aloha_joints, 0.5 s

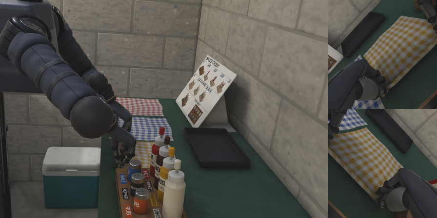R joints 62 50 -108 135 14 -75 89, 351 -130 30, -6 -2 -100, 97 22 -6, 0, tips 14 37 126, 24 51 126, 4 52 127, -11 43 56, -22 42 51. L joints 28 37 -73 132 7 -89 67, 349 73 29, -6 1 -100, -98 20 6, 0, tips 14 -41 126, 21 -55 127, 4 -52 127, -12 -47 122, -28 -49 109. Torso joints 784. Base. Camera 300 -1231 605, 15 93 -33, 99 -13 9
[0.488, 0.647, -1.267, 2.305, 0.126, -1.549, 1.170, 0.00, 0.014, -0.041, 0.126, 0.021, -0.055, 0.127, 0.004, -0.052, 0.127, -0.012, -0.047, 0.122, -0.028, -0.049, 0.109, 1.074, 0.868, -1.881, 2.362, 0.238, -1.307, 1.557, 0.00, 0.014, 0.037, 0.126, 0.024, 0.051, 0.126, 0.004, 0.052, 0.127, -0.011, 0.043, 0.056, -0.022, 0.042, 0.051, 0.784, 0.000, 0.000, 0.000]

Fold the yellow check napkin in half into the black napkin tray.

[0.486, 0.650, -1.267, 2.313, 0.126, -1.554, 1.169, 0.12, 0.016, -0.030, 0.124, 0.021, -0.063, 0.126, 0.004, -0.063, 0.125, -0.012, -0.058, 0.121, -0.029, -0.064, 0.109, 1.071, 0.873, -1.882, 2.370, 0.234, -1.311, 1.558, 0.11, 0.015, 0.030, 0.124, 0.023, 0.059, 0.125, 0.007, 0.063, 0.125, -0.010, 0.041, 0.063, -0.021, 0.040, 0.059, 0.784, 0.000, 0.000, 0.000]
